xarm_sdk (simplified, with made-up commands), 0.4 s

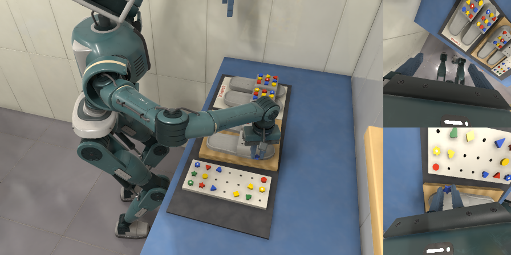R 517 -375 108, -1 0 -100, -100 1 1, 19. L 485 167 383, 0 0 -100, 0 -100 0, 110. Base. Camera 242 -1096 971, 5 71 -70, 100 -9 -1
right.set_servo_cartesian([516.5, -375.5, 108.0, 179.6, -0.1, -90.6])
right.set_gripper_position(149)
left.set_servo_cartesian([485.1, 167.4, 383.0, 180.0, 0.0, 0.1])
left.set_gripper_position(850)
base.move(0.0, 0.0, 0.0)

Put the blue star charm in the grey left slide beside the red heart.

right.set_servo_cartesian([547.5, -298.4, 137.2, 179.5, -0.1, -98.2])
right.set_gripper_position(114)
left.set_servo_cartesian([485.3, 167.6, 382.9, 179.9, 0.0, 0.1])
